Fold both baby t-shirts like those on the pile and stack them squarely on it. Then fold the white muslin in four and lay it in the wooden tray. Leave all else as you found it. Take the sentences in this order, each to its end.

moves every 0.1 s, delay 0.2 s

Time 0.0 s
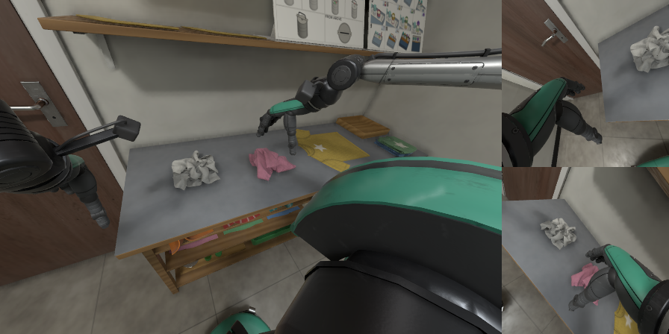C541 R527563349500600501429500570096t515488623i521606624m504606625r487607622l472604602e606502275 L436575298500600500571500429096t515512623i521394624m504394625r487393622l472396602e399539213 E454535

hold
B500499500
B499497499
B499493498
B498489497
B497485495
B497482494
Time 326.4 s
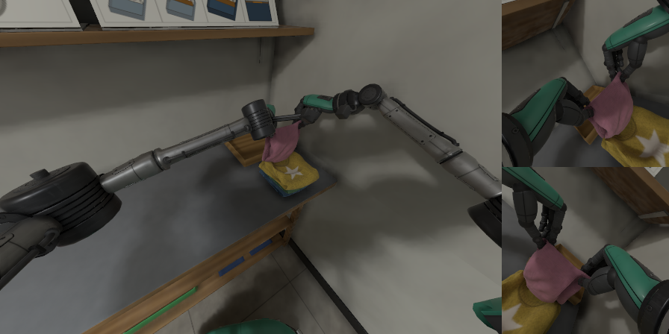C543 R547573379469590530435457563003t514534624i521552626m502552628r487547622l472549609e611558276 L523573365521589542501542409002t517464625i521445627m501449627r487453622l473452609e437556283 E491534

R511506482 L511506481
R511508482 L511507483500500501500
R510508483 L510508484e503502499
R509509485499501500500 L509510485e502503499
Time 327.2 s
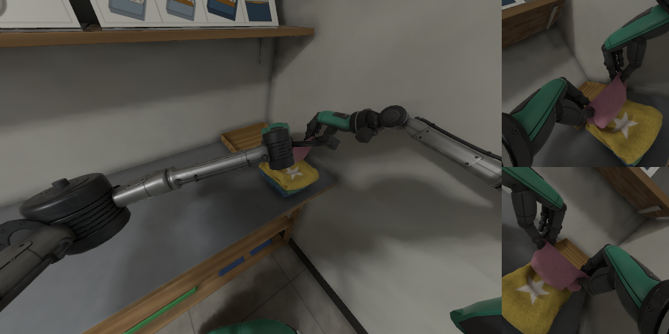C543 R556581365470591530436458564003t514534624i521552626m502552628r487547622l472549609e622553261 L531581350520589542501542409002t517464625i521445627m501449627r487453622l473452609e440561282 E491534

R507513488 L507513489
R506513490500500501500 L506513490
R505512492 L505513491
R505511493 L504512492
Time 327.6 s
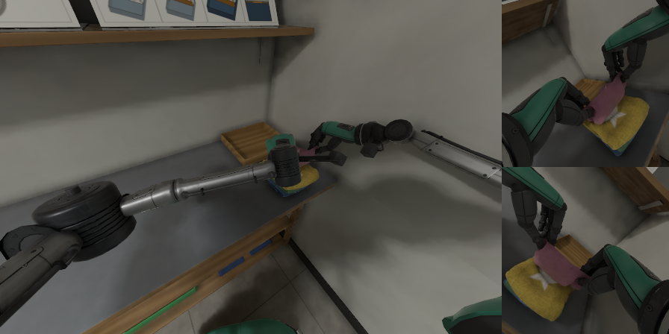C543 R559587360470590530437457565003t514534624i521552626m502552628r487547622l472549609e625550256 L534586346520589542501542409002t517464625i521445627m501449627r487453622l473452609e442564281 E491534

R504511493 L504511493
R504512494 L503511494
R503511495 L503511494e500502499
R502510496 L502510496
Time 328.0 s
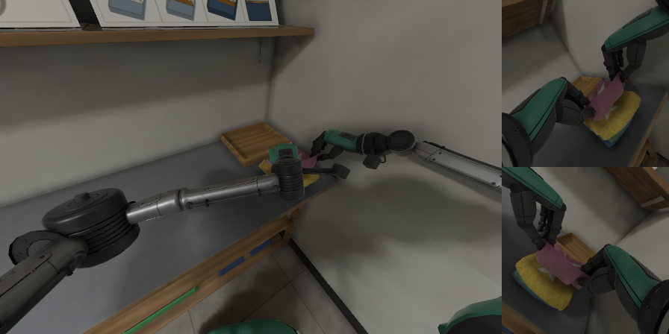C543 R561592357470590531437457565003t514534624i521552626m502552628r487547622l472549609e627549253 L536592343520589542501542409002t517464625i521445627m501449627r487453622l473452609e443567280 E491534

R502507497 L501507497
R501506498 L501506498
R501503498 L501503499
R500502499 L500502499
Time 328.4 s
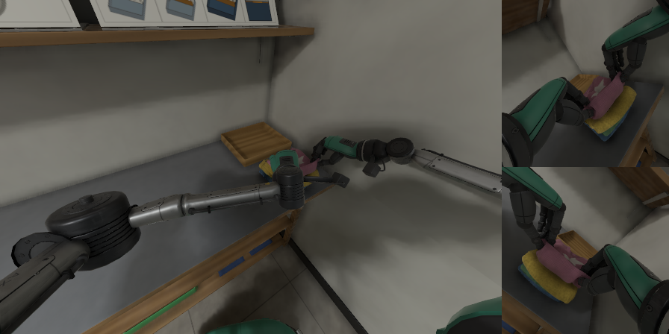C543 R561595356470590530437457565003t514534624i521552626m502552628r487547622l472549609e627548252 L537595341520589541501542409002t517464625i521445627m501449627r487453622l473452609e443568280 E491534

hold
R500500500
hold
hold
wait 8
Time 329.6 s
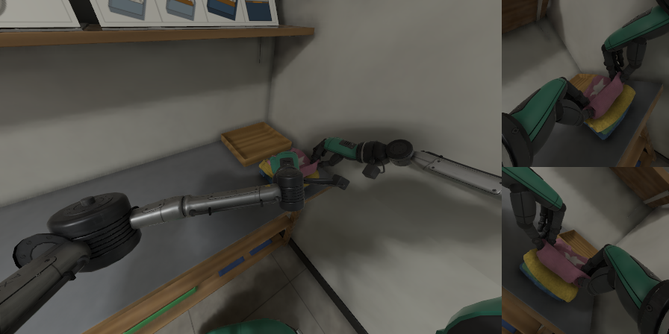C543 R562596356470590530437457565003t514534624i521552626m502552628r487547622l472549609e627548252 L537596341520589541501542409002t517464625i521445627m501449627r487453622l473452609e443568280 E491534

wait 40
R501502499 L500502499501501500500
R502504497501501500500 L501504497
R502505496501501501500 L502506496502500500500
R502505496501500501500 L502506496
R502506496501500501500 L502506496502500500500
R501506497501500501500 L501505497
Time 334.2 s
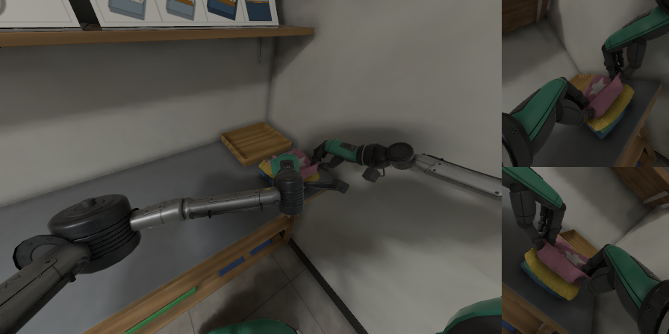C543 R562598354470590531438456565003t514534624i521552626m502552628r487547622l472549609e627547251 L538598340520588543500544410002t517464625i521445627m501449627r487453622l473452609e443570279 E491534

R501503498
L500501499
hold
R500500500
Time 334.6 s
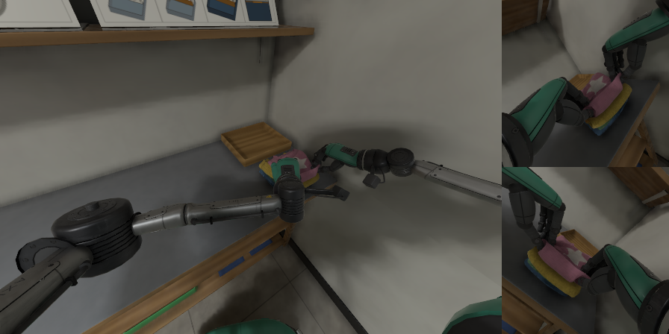C543 R563599353469589532438455564003t514534624i521552626m502552628r487547622l472549609e628547250 L538599339520587544500545411002t517464625i521445627m501449627r487453622l473452609e443571278 E491534

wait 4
Rt506538482i497476489m503485492 Lt503463481i498526488m504513493l499499500
Rt504526489i498487494m502493494r500506500l499505501 Lt501474489i499516494m503506496r500494501l499494501
Rt502505497i499504498m501509499r500513500l499514501 Lt499496497i500499498m502493499r500487501l498486501
Rt501492500i500514500m499513498r500516500l500521501 Lt498510499i500488499m502485498r500484500l500484500
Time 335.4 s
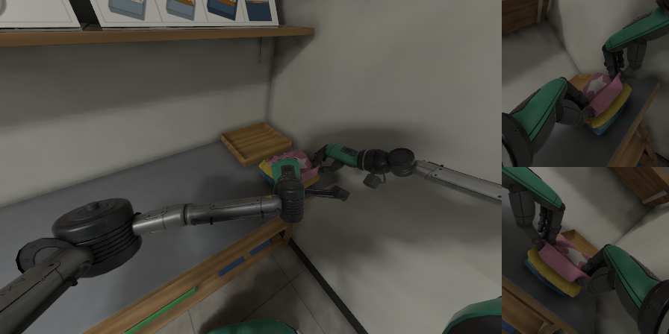C543 R563599353469589532438455564003t514535624i521552626m505553628r487547622l472549609e628547250 L538599339520587544500545411002t517464625i521445627m501449627r487453622l473451609e444571278 E491534

Rt501489501i501516500m500515499r500517500l501516500 Lt498512499i499492497m501485498r500483500l500487500
Rt501487501i501514499m501511498r500509500l501507499 Lt498513500i499488497m502487498r501490499l501493499
Rt500494500i500506499m500504499r500505500l501503499 Lt499506500i500494499m501495500l501494500
Rt500499500i500500499 Lt500501501i500497501
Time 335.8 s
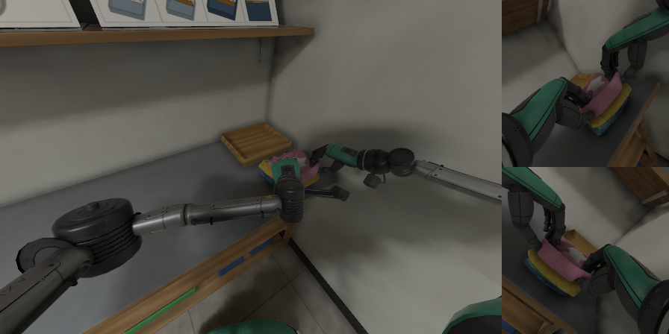C543 R563599354469589532438455564024t515528624i521566626m504567626r487565622l472569610e628547250 L538599339520587544500545411022t515472624i521436625m503434625r487435622l472435610e443571278 E491534

Rm500498500r500501500 Lm500502501r500499500l500497500
Li500502501
Rt500501500 L500500500500500499500t500499500
hold
hold
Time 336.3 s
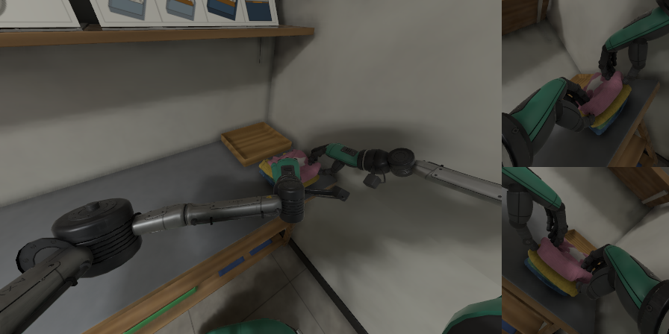C543 R563599353469589532438455564028t515525624i521568625m504568625r487568622l472571609e628547250 L538600339520587544500545411028t515475625i521432626m504432625r488432621l472430609e443571278 E491534

L500500499
R500500499 L500500499499500500500
R500500499499499500500
L501499499
R500500499500500499500 L501499498499500500500
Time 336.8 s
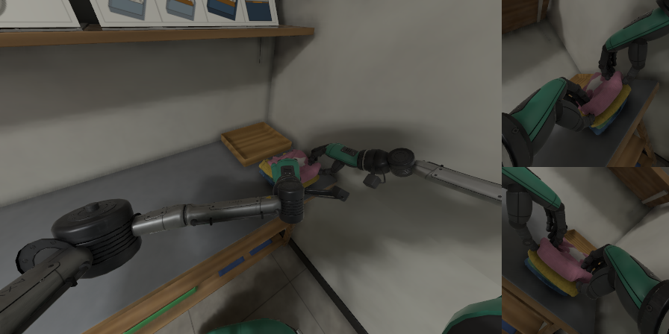C543 R563600353469589532438455564028t515525624i521568625m504568625r487568622l472571609e628547250 L538600339521587544500545410027t515474624i521432626m504432625r488432621l472430609e443571278 E491534

R501500498 L501500497
R503499496499500499500 L502500495498500500500
R504499493498500498500 L504499493497500500500
R505499491497500498500 L505498491497500500500
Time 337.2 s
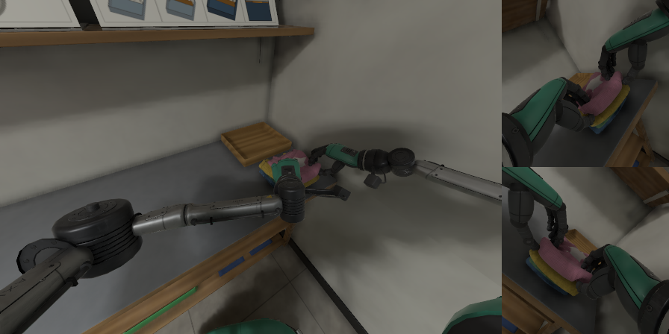C543 R563600353469590532437456564028t515525624i521568625m504568625r487568622l472571609e628546250 L539600338521588543500543410027t515474624i521432626m504432625r488432621l472430609e444571278 E491534

R506499490497500498500 L506499489497500500500
R506499490498500498500 L505499489497500500500
R506498490498500498500 L504497490497500500500e504497501
R505495491497500498500 L502494490497500500500
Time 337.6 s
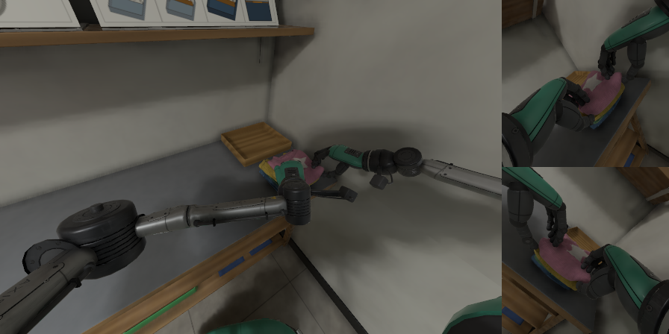C543 R566599349472592528436460566028t515525624i521568625m504568625r487568622l472571609e629540248 L541599334521590538500539408027t515474624i521432626m504432625r488432621l472430609e446572278 E491534

R504491491497500497500 L501490489497499501500
R503486492498500497500 L498486488497499502500
R503483493498500497500 L496483487496500502500
R501483494497500498500e500488495 L492483489496500502500
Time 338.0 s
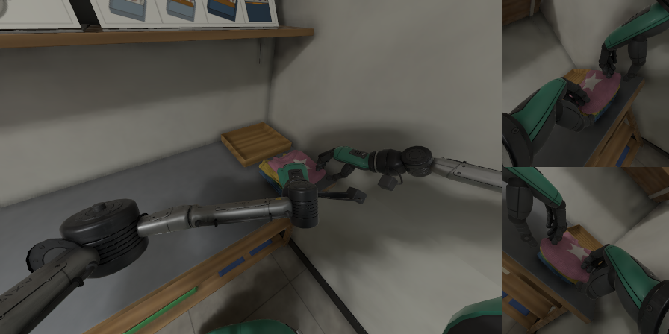C543 R568597345476594525435465567028t515525624i521568625m504568625r487568622l472571609e629533246 L542597329520592535501535406027t515474624i521432626m504432625r488432621l472430609e447570279 E491534

R499484495497500498500e500492496 L490485491496499502500
R497486496498500498500 L488487493497499502500
R497487496498501498500 L487488493497500502500
R495488495498501498500 L484489492496501502500
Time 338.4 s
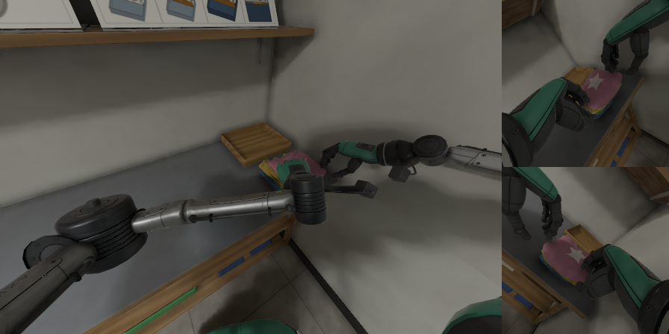C543 R568590342479595522434470568028t515525624i521568625m504568625r487568622l472571609e629528244 L538590324517594529501530405027t515474624i521432626m504432625r488432621l472430609e445569280 E491534

R494488495498501498500 L482490491496501502500e485495501
R493489495498502498500 L480491491496501502500e483495501
R492489494498502498500 L479491492496501502500e482497499
R492489494498503498500 L477491492496502501500e480498497
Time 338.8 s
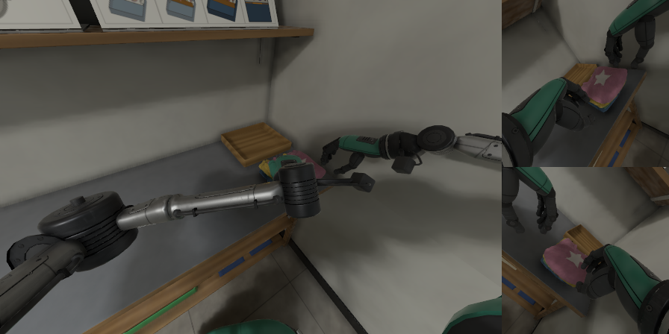C543 R566585340482597519434474570028t515525624i521568625m504568625r487568622l472571609e629524243 L531586321515596525499525403027t515474624i521432626m504432625r488432621l472430609e438567280 E491534

R491490494498503499500 L475492492497502502500
R491491494498503499500 L476494494497502502500
R493493496 L480495496
R495495497499501499500 L485497497498501501500
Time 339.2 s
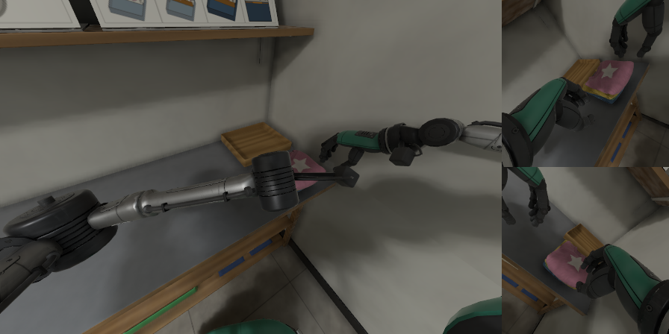C543 R562580338485597517437477574028t515525624i521568625m504568625r487568622l472571609e627518243 L520582317513597520496520402027t515474624i521432626m504432625r488432621l472430609e430566278 E491534

R496497498 L489498498
R498498499500501500500
R499499499
L500500500
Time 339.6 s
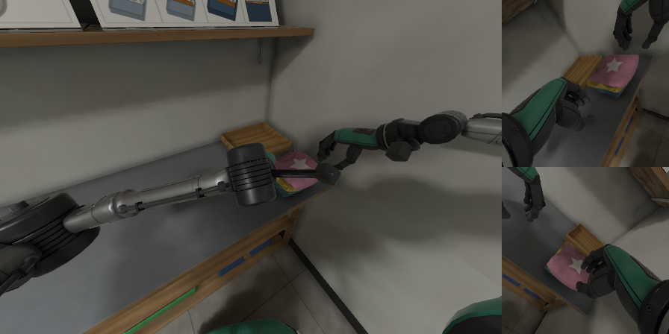C543 R560579337487598516438479575028t515525624i521568625m504568625r487568622l472571609e627516243 L514581316512598517494518402027t515474624i521432626m504432625r488432621l472430609e425566277 E491534

hold
R501500500 L501500500
R502502499500499500500 L506501499
R504504498 L512503498500499500500
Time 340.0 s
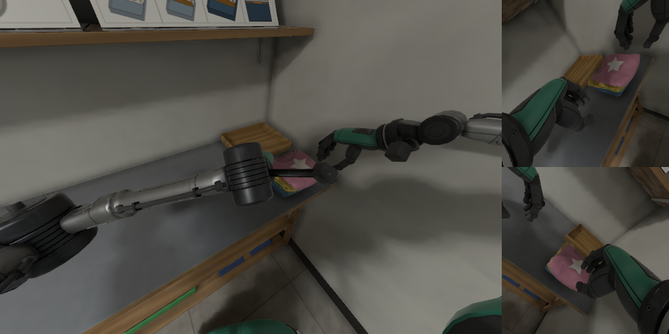C543 R560578336487598516438479576028t515525624i521568625m504568625r487568622l472571609e627515243 L514581316512598517494518402027t515474624i521432626m504432625r488432621l472430609e425566277 E491534

R508507497499498499500 L518506498500497500500
R510509497499497499500 L523508497501497500500
R511511496500497500500 L528510497501497499500e527501506
R512513495500497500500 L531511497501496499500e530501505
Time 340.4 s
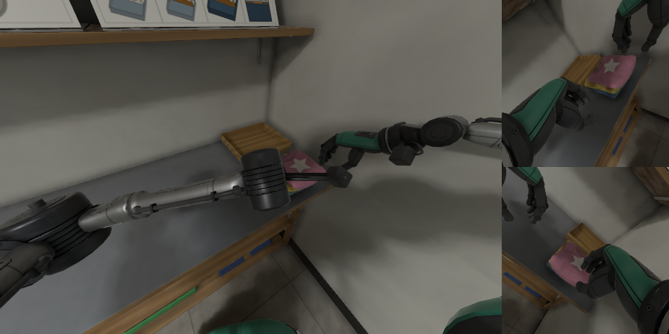C543 R564582335487598515435480573028t515525624i521568625m504568625r487568622l472571609e628517242 L523584315512598518497518402027t515474624i521432626m504432625r488432621l472430609e433567278 E491534

R512514496499497499500 L531512497501496499500e531502503
R511515497499497499500 L529513498501497499500e528502501
R509515497500497500500 L526514501501498499500e523496503
R507515498500497500500 L523513503501498499500e519490504
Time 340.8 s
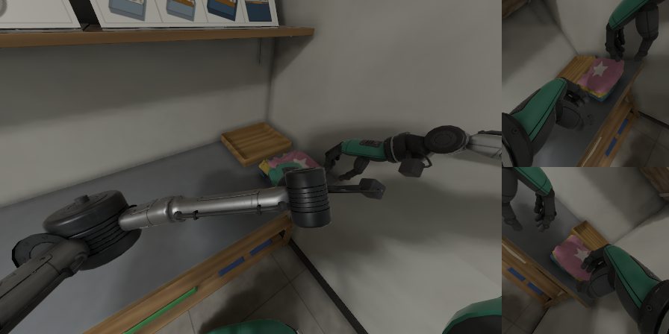C543 R568588334487598514432481571028t515525624i521568625m504568625r487568622l472571609e628520240 L535589314512597519503519402027t515474624i521432626m504432625r488432621l472430609e446568280 E491534

R506516499500498500500 L520513504501498499500e517489504
R506516500500498500500 L519515506501498498500e516496501
R505518501 L518517507501498498500e516503498
R504519501501498501500 L517518507501498498500e515505496
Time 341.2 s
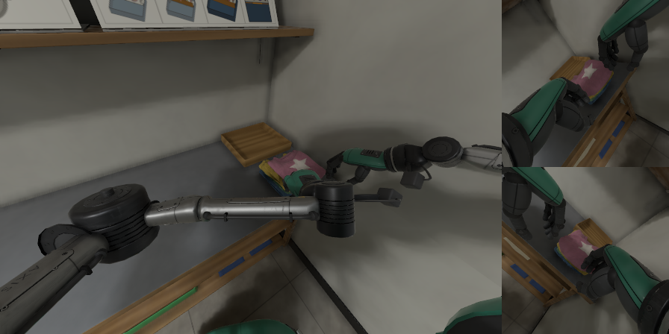C543 R571596333486598513429481568028t515525624i521568625m504568625r487568622l472571609e629524240 L545596316513597521506520402027t515474624i521432626m504432625r488432621l472430609e454564281 E491534

R504519501 L516518507501499498500
R503517501501499501500 L513517506
R502513500501499501500 L509513504501500499500
R501509500 L506508503
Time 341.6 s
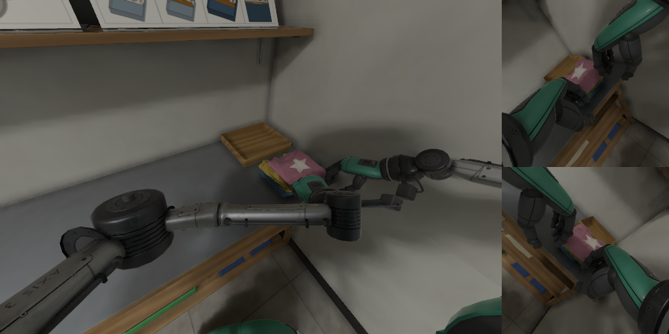C543 R573603334484598514428479567028t515525624i521568625m504568625r487568622l472571609e630529242 L551603319514596522508521403027t515474624i521432626m504432625r488432621l472430609e460567280 E491534

R501505501501500501500 L502504502501499499500
R500502501501500501500 L500502501
R498500502 L499501501501500500500
R497500503501500500500 L498500503
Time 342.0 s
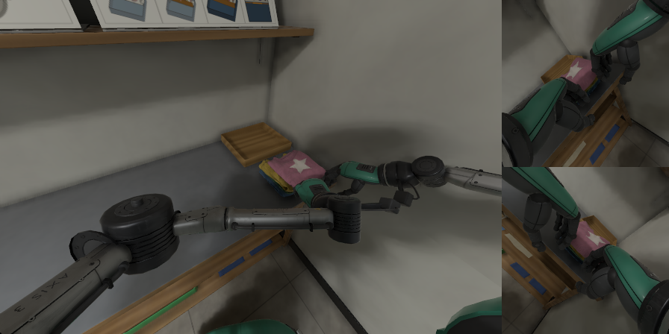C543 R573606334483597515428477566028t515525624i521568625m504568625r487568622l472571609e630530242 L553606320515596523509522403027t515474624i521432626m504432625r488432621l472430609e461568279 E491534

R497501504501500501500 L497500504
R497500505 L496500505501500500500
R497500505 L496500506
R496500506 L495500507
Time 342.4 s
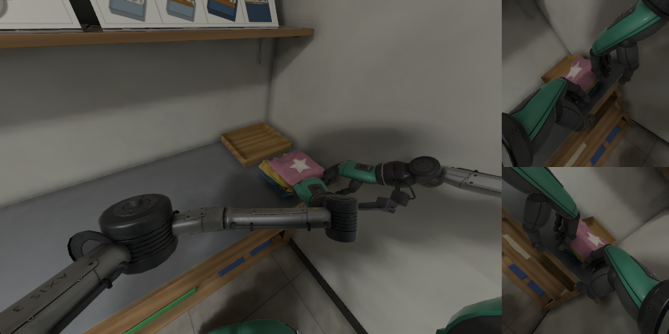C543 R572606336482597516429476566028t515525624i521568625m504568625r487568622l472571609e630532244 L552606322515596524509523403027t515474624i521432626m504432625r488432621l472430609e460568279 E491534

R495501507 L495500507501500500500
R495500509501500501500 L495500508
R495500509 L494500509
R494500509 L494500509
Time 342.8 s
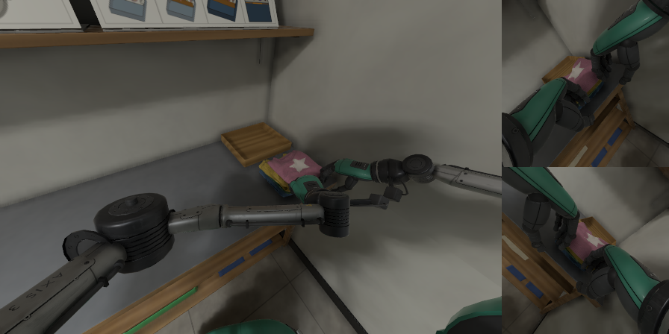C543 R570606339481597517429475565028t515525624i521568625m504568625r487568622l472571609e630536246 L550606325515596526509525403027t515474624i521432626m504432625r488432621l472430609e459568279 E491534

R494499508 L494500509501500500500
R495499508 L495500508
R497500506 L496500505
R498500504 L498500503
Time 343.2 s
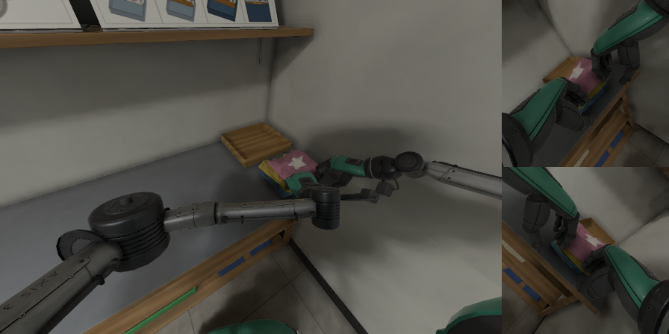C543 R568606343481597517429475565028t515525624i521568625m504568625r487568622l472571609e629541248 L547606329515595526509525404027t515474624i521432626m504432625r488432621l472430609e457568280 E491534

L499500502e499496502
R499499500
hold
hold
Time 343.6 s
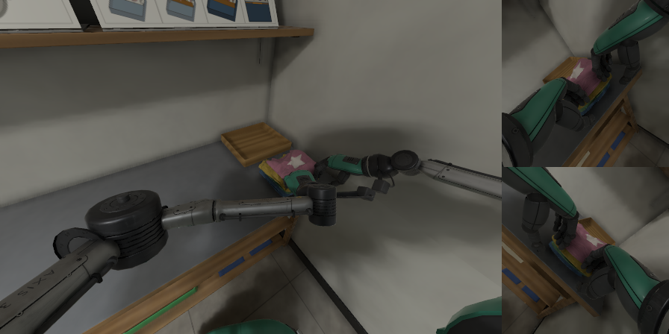C543 R567606344481597517429475565028t515525624i521568625m504568625r487568622l472571609e629542249 L547606330515595526509525404027t515474624i521432626m504432625r488432621l472430609e456566280 E491534

hold
Lm499500500
hold
hold
hold
Lm500499500
hold
hold
Lm501500500
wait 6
Lm499500500
hold
R501500499 L501499498
R501499497 L502499497
R502499495501500500500 L502499495
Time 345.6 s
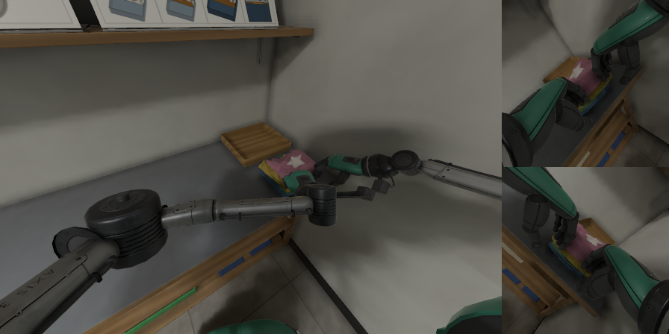C543 R567606344481597517429474565028t515525624i521568625m504568625r487568622l472571609e629542249 L547606330515595526509525404027t515474624i521432626m504432625r488432621l472430609e456567280 E491534

R503498495 L503498494m501500500
R504497494 L503497493
R503496494 L502496493
R502495495 L500494495
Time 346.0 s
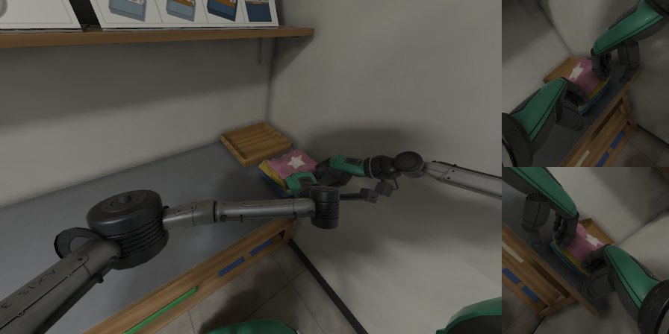C543 R568606342481597518429474565028t515525624i521568625m504568625r487568622l472571609e629538247 L548606328515595526509525404027t515474624i521432626m504432625r488432621l472430609e457567280 E491534

R500493497500501500500 L498492496
R499490499 L494489496500500501500
R498487500499501500500 L490486495499501502500
R498485500499502500500 L486483493498501502500
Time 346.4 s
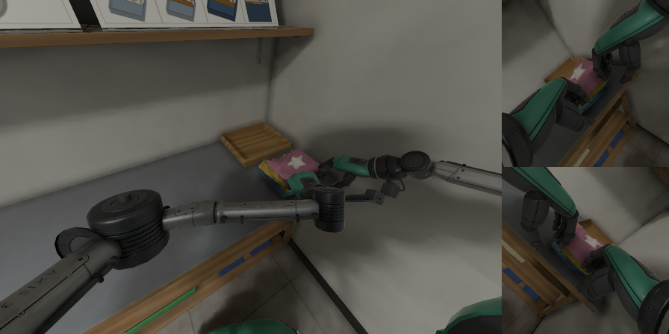C543 R569603340481597518429474566028t515525624i521568625m504568625r487568622l472571609e629535245 L548603325515595526509525404027t515474624i521432626m504432625r488432621l472430609e456566280 E491534

R499484500500503499500 L483481492498502502500
R498483499500503499500 L481481491498502502500e482486506
R497483499499502500500 L480481490498502503500e480478508
R498484500499502500500 L479483490498502503500e480481506
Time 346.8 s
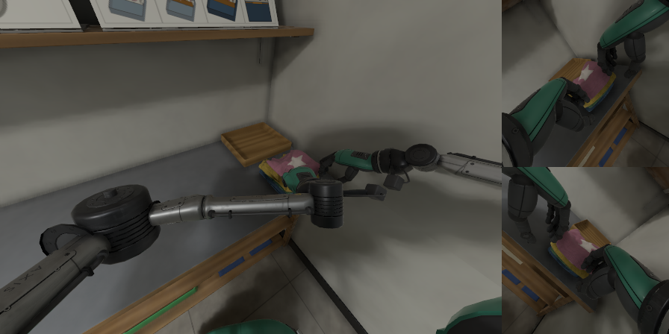C543 R568596340483597518432475569028t515525624i521568625m504568625r487568622l472571609e630532244 L540595322512596524505523403027t515474624i521432626m504432625r488432621l472430609e449563282 E491534

R498486499500503500500 L479486490497502502500e480490502
R497488500500503500500 L477489491497502502500e479495500
R496489500500502500500 L476490491498502502500e477496498
R495489501500502500500 L474491493498502502500e475496497
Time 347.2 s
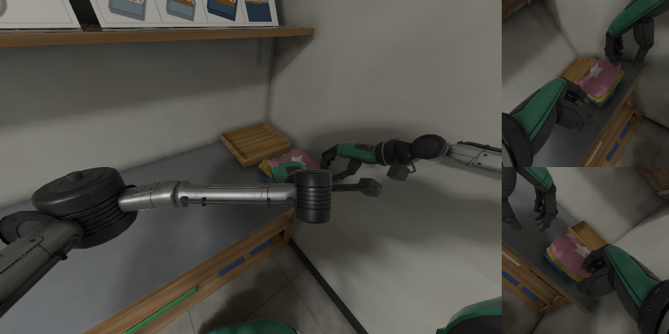C543 R568590340483597518434475571028t515525624i521568625m504568625r487568622l472571609e630529243 L532589318510597521502521402027t515474624i521432626m504432625r488432621l472430609e440557283 E491534

R495489502500503500500 L471491493498502502500
R494491502500503500500 L469492493498502502500
R493491502500502500500 L467492494498503502500
R493491502500502500500 L465494494498503502500
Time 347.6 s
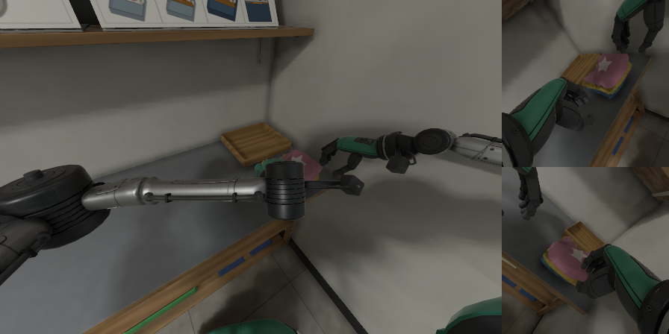C543 R565586341484597519437475574028t515525624i521568625m504568625r487568622l472571609e629529243 L520585315508598518498518402027t515474624i521432626m504432625r488432621l472430609e428556281 E491534

R493492503500503500500 L465495495498502502500e466494487
R494493503500503500500 L468496495498502502500
R495494503500502500500 L473496496498502502500
R496496502 L480498497
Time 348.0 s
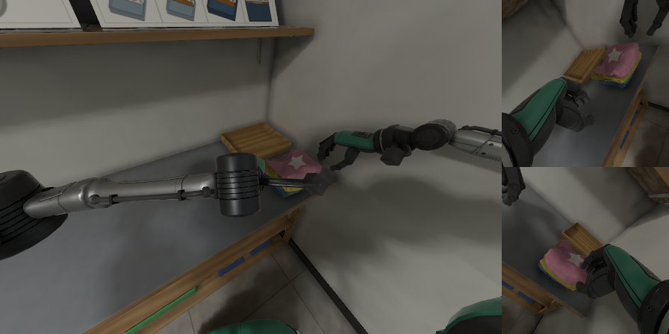C543 R563582342485597519440475576028t515525624i521568625m504568625r487568622l472571609e630531245 L505583312506599515494516401027t515474624i521432626m504432625r488432621l472430609e414554276 E491534

R497498501500501500500 L486499498499501501500
L493499499
hold
R500499500
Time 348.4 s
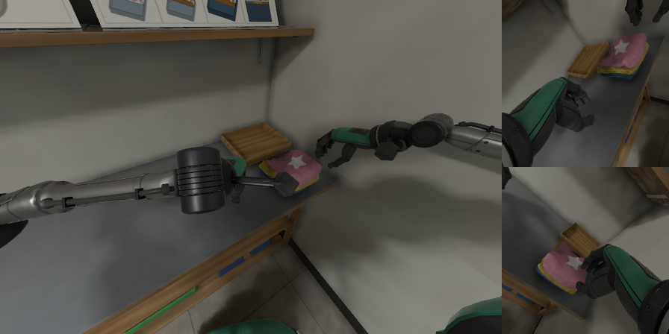C543 R561581343485597520441475577028t515525624i521568625m504568625r487568622l472571609e629532245 L497582311505599514492514401027t515474624i521432626m504432625r488432621l472430609e408553272 E491534

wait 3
Rt506503500i500505501m500502501
Rt530516497i501523500m500512503r500507501l500501500
Rt548535484i503551491m499546502r499522502l497509500
Rt546552468i505561479m500572486r497552494l492529494
